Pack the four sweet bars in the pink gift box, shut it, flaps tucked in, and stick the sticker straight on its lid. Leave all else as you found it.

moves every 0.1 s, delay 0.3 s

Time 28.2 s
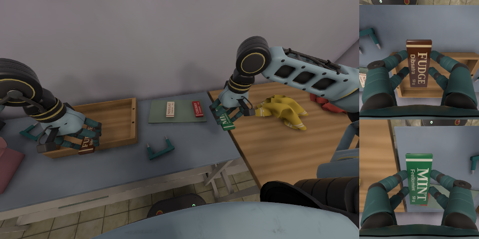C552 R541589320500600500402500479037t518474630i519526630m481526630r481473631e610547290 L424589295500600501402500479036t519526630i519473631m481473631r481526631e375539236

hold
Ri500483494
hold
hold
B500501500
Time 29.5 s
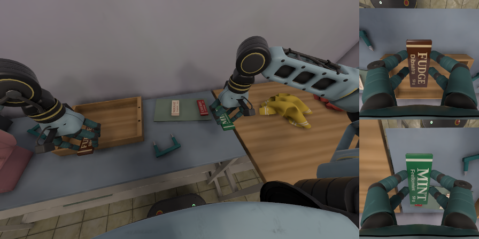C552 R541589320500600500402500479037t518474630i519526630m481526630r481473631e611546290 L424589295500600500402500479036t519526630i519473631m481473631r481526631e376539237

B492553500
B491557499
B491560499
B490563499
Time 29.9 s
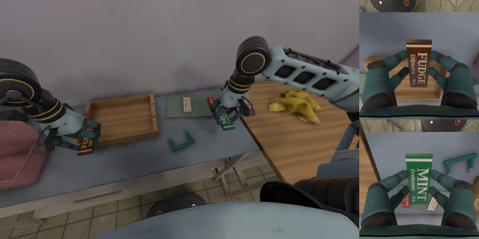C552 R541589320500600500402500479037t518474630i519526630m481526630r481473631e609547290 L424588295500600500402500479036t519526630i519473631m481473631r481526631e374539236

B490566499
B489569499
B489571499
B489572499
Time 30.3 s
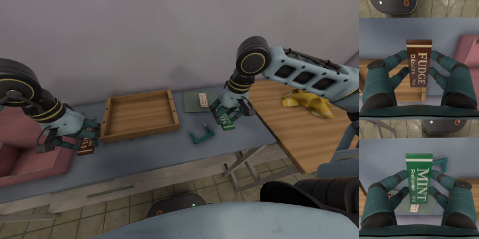C552 R541589320500600500402500479037t518474630i519526630m481526630r481473631e613547291 L424589295500600500402500479036t519526631i519473631m481473631r481526631e378539238

B489572499
B489571499
B489571499
B489570499
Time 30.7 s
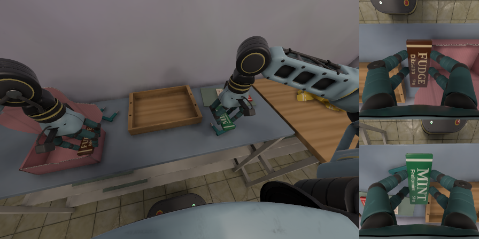C552 R541589320500600500402500479037t518474630i519526630m481526630r481473631e614547291 L424589295500600500402500479036t519526631i519473631m481473631r481526631e379539238

B489568499
B490565500
B491562500
B491558499
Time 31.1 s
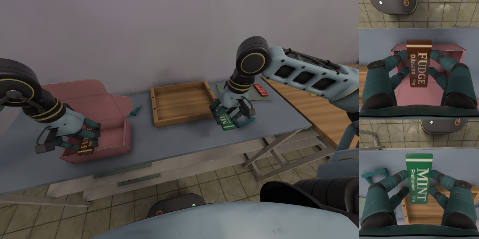C552 R541589320500600500402500479037t518474630i519526630m481526630r481473631e610547290 L424589295500600500402500479036t519526631i519473631m481473631r481526631e375539236

B492555499
L502499499 B492550499
B493545500
B494540500
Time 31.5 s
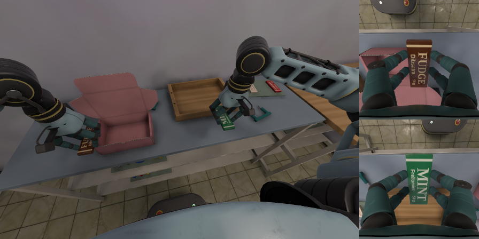C552 R541589320501600500402500479037t518474630i519526630m481526630r481473631e613547291 L424589295500600500402500479036t519526631i519473631m481473631r481526631e378539237

B495534499
B495528499
B496522500
B498516500
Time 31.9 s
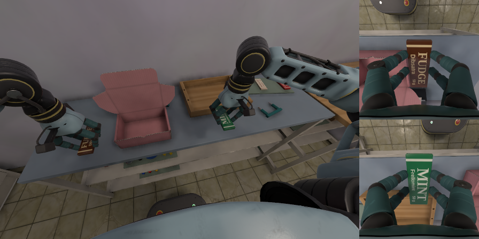C552 R541588320501600500402500479037t518474630i519526630m481526630r481473631e612547291 L424589295500600500402500479036t519526631i519473631m481473631r481526631e377539237

B499509500
hold
hold
hold
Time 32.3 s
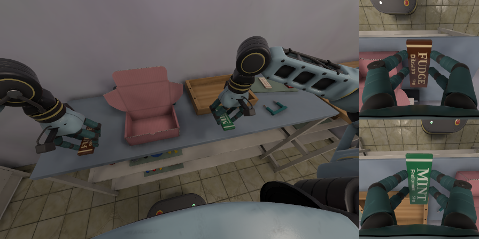C552 R541588320501600500402500479037t518474630i519526630m481526630r481473631e611547290 L424589295500600500402500479036t519526631i519473631m481473631r481526631e376539237

hold
hold
hold
hold
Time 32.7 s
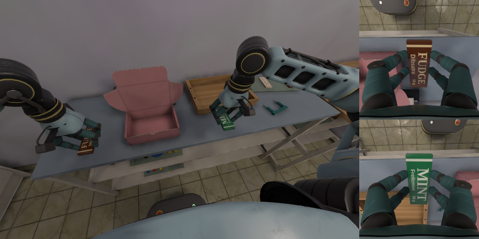C552 R541589320500600500402500479037t518474630i519526630m481526630r481473631e610547290 L424589295500600500402500479036t519526631i519473631m481473631r481526631e374539236

hold
R489502502
R475504505
R457507509
R445509512
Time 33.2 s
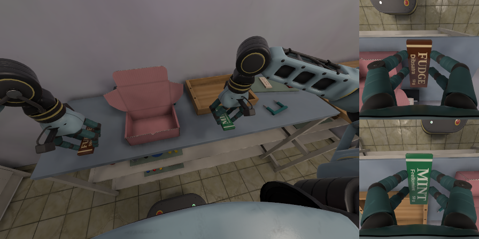C552 R541589320500600500402500479037t518474630i519526630m481526630r481473631e610547290 L424589295500600500402500479036t519526631i519473631m481473631r481526631e375539236

R438511514
R435512514e443499537
R435511514501499501500e442497531
R435511514i500484496m500492499
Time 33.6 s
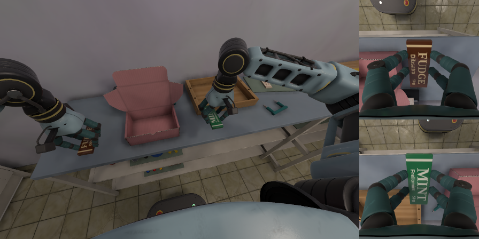C552 R529591323501600499402501479037t518474630i519526630m481526630r481473631e600546299 L424589295500600500402500479036t519526631i519473631m481473631r481526631e375539237

R435511514
R434512514
R436512514i500483495m500491498
R439511513
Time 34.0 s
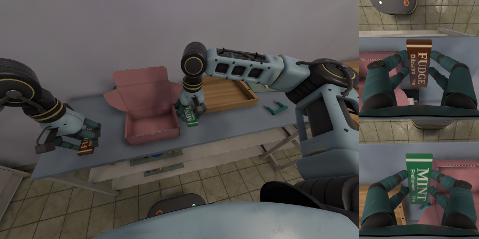C552 R507595328501600499402501478037t518474630i519526630m481526631r481473631e580545311 L424589295500600500402500479036t519526631i519473631m481473631r481526631e375539236

R450508511
R463506508
R479504504
R491501502501499501500
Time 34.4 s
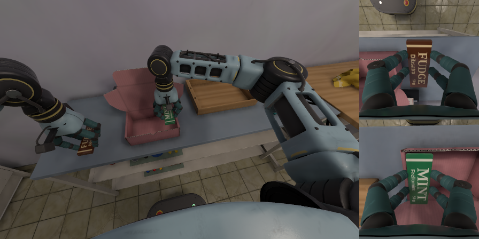C552 R485599333501600499402501478037t518474630i519527630m481527631r481473631e558547315 L424589295500600500402500479036t519526631i519473631m481473631r481526631e375539236

hold
hold
hold
hold
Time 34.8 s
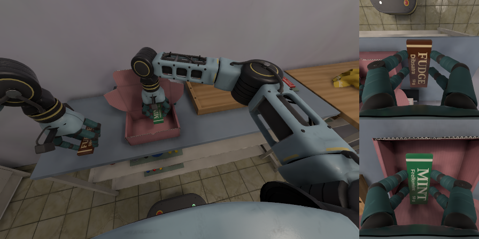C552 R475601336501600499403501478037t518474630i519527630m481527631r481473631e548548315 L424589295500600500402500479036t519526631i519473631m481473631r481526631e375539236

hold
R502500500
R503500500
hold
hold
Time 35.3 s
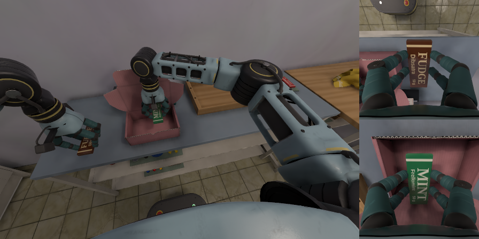C552 R474601336500600500403500477037t518474630i519527630m481527631r481473631e548548315 L424589295500600500402500479036t519526631i519473631m481473631r481526631e375539236

hold
R502511499e501502500
R502525499
R502539499
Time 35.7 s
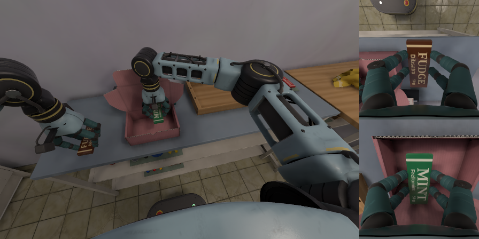C552 R475601336500600500403500477037t518474630i519527630m481527631r481473631e548548315 L424589295500600500402500479036t519526631i519473631m481473631r481526631e375539236

R501546499
R501543499
R501536499
R501526499
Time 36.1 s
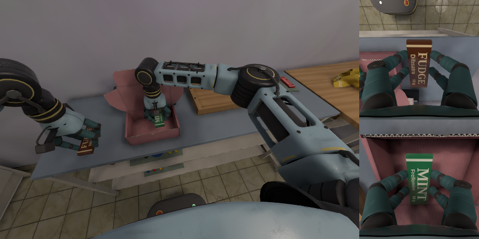C552 R475610336501600499403501477037t518474630i519527630m481526631r481473631e548551315 L424589295500600500402500479036t519526631i519473631m481473631r481526631e375539236

R502520498
R502511499
hold
hold
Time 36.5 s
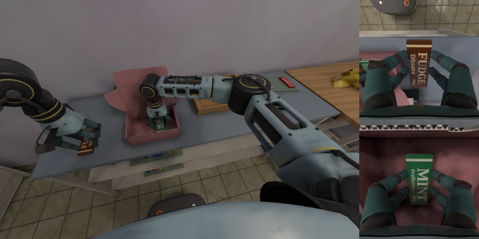C552 R475622336501600499403501477037t518474630i519527630m481526631r481473631e548558315 L424589295500600500402500479036t519526631i519473631m481473631r481526631e375539236

hold
R501500499t500504499i500491498m500495499r500506499
Rt500499500i500499500m500501500r500501500
Rt500498500i500502500m500502500r500498500
Rt500496500i500504500m500504500r500496500
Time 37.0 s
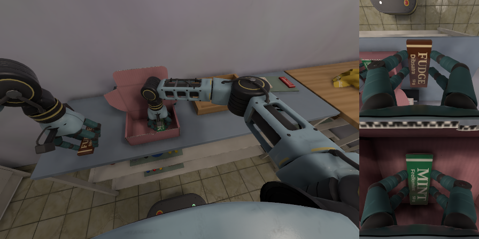C552 R475624336500600500403500477037t518474630i519527630m481526631r481473631e548559315 L424589295500600500402500479036t519526631i519473631m481473631r481526631e375539236

Rt500495500i500506500m500507500r500494500
Rt500495500i500506500m500508500
Rt500496500i500504500m500508500
Rt500498501i500502501
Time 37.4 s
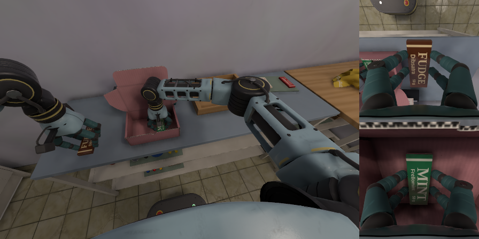C552 R475625336500600500403500477043t518471630i519530630m481528631r481470631e548559315 L424589295500600500402500479036t519526631i519473631m481473631r481526631e375539236

R501493499m500504501 L505500503
R500482499e499488501 L512503510
R501468500m500499500 L522506520
R501456500m500497500 L532510530
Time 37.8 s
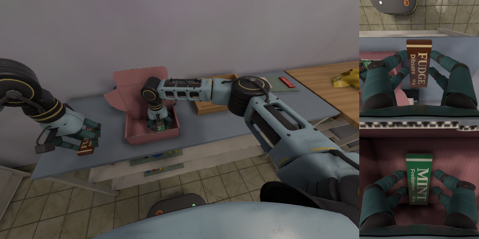C552 R475625336500600500403500477052t518466631i519534631m481536631r481466631e548559315 L424589295500600500402500479036t519526631i519473631m481473631r481526631e375539236

R506449499 L539512536
R513447497 L543513540501499500500
R528453493 L544513541
R546466488 L544513541
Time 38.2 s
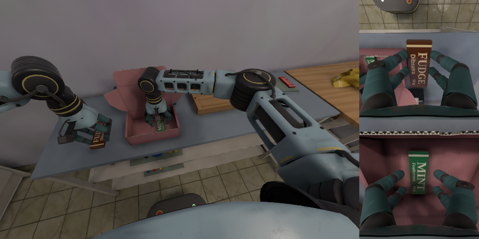C552 R475613336500600500403500477052t518466631i519534631m481536631r481466631e549554315 L432591302500600499402500479036t519526631i519473631m481473631r481526631e378537245

R561478484e559490496 L544513541e539499546
R569485483e566493491 L543513540e540501541
R571487482499501499500e567495485 L538511535r500483495e537502534
R571488482e565498479 L529509527
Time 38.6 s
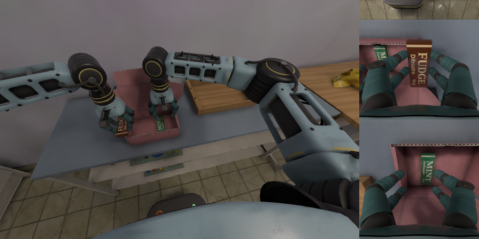C552 R483599334500600500403500477052t518466631i519534631m481535631r481466631e557548315 L444596315500600499402499478036t519526631i519473631m481473631r481526631e389535263

R570488482499501499500e564500473 L519505517
R570488481e561500467 L509503508
R568488482 L503500502501499500500
R565489482
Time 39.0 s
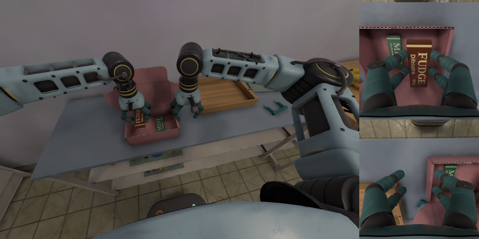C552 R509594328499600501403500478052t518466631i519534631m481534631r481466631e580546311 L457600328500600499402499478036t519526631i519473631m481473631r481526631e401536276

R556491485499501499500
R544493488
R528495492
R514497496
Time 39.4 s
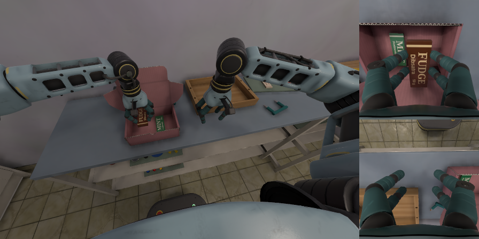C552 R532590322499600501402499478052t518466631i519534631m481534631r481466631e601546298 L459600330500600499403499478036t519526631i519473631m481473631r481526631e404536278

hold
hold
hold
hold
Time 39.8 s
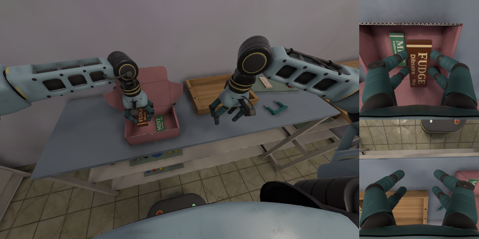C552 R541588320499600500402499479052t518466631i519534631m481534631r481466631e610547289 L459600330500600500403499478036t519526631i519473631m481473631r481526631e403536278

hold
R499500498
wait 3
L500512499
R499499499 L500525499
L499539499
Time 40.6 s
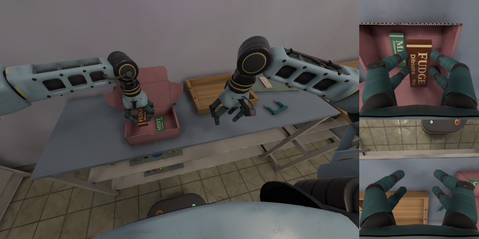C552 R541588320500600500402500479052t518466631i519534631m481534631r481466631e610547289 L459600330500600500403499478036t519526631i519473631m481473631r481526631e404536278

L499546499
L499543499
L499536498
L499527498
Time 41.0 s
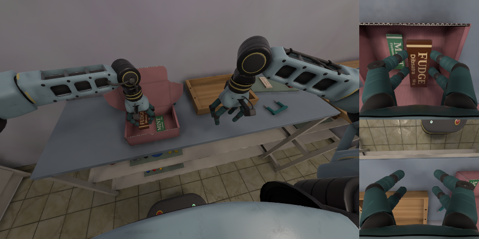C552 R541588320500600500402500479052t518466631i519534631m481534631r481466631e610547289 L459608330499600499403499478036t519526631i519473631m481473631r481526631e404539279

L500520498
L500511499
L500505499
hold
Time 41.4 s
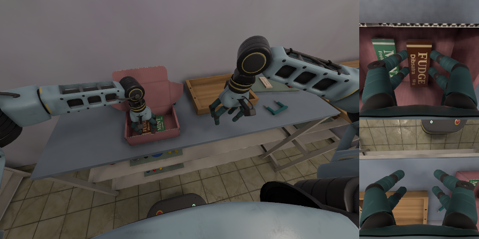C552 R541588320500600500402500479052t518466631i519534631m481534631r481466631e610547289 L459621329499600499403499478036t519526631i519473631m481473631r481526631e404545280

hold
hold
Lt500495499i500509498m500509498r500491498
Lt500501500i500501500m500499500r500499500
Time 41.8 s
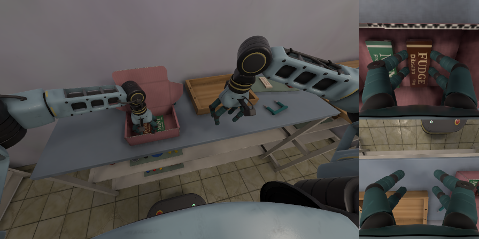C552 R541588320500600500402500479052t518466631i519534631m481534631r481466631e610547289 L459624330499600500403499478036t519526631i519473631m481473631r481526631e405547280

Lt500502500i500498500m500498500r500502500
Lt500504500i500496500m500496500r500504500
Lt500506500i500494500m500494500r500507500
Lt500506500i500494500
Lt500504500i500496500
Lr500502500
L499493499
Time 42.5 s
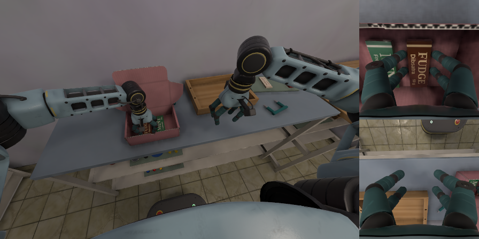C552 R541588320500600500402500479052t518466631i519534631m481534631r481466631e610547289 L459624330500600500403499478046t519532631i519469631m481469631r481531631e405547280

L499481499
L499465499
L500452499
L495445494
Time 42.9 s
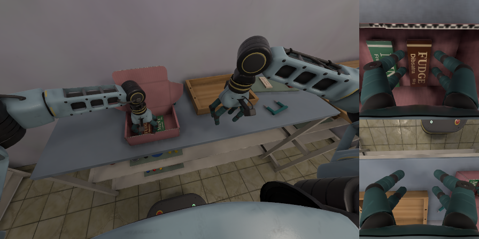C552 R541588320500600500402500479052t518466631i519534631m481534631r481466631e610547289 L459623330500600500403499478052t519534631i519466631m481466631r481534631e405547280

L486445486e484474483
L473453473500501500500e472476472
L460465460
L451475451
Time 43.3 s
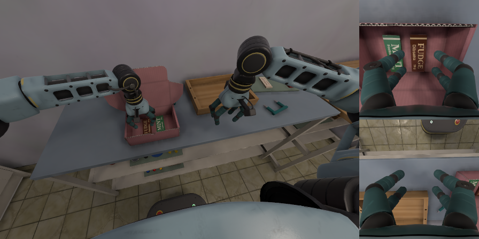C552 R541588320500600500402500479052t518466631i519534631m481534631r481466631e610547289 L458607329500600500403500478052t519534631i519466631m481466631r481534631e403540278

L447481446
L447483446
L449484447498501500500
L456486454
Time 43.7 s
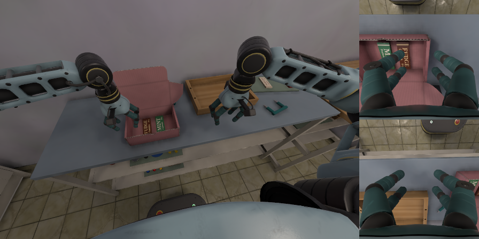C552 R541589320500600500402500479052t518466631i519534631m481534631r481466631e610547289 L445595316500600501402500478052t519534631i519466631m481466631r481534631e391534266

L465489464
L477493476
hold
L496499495
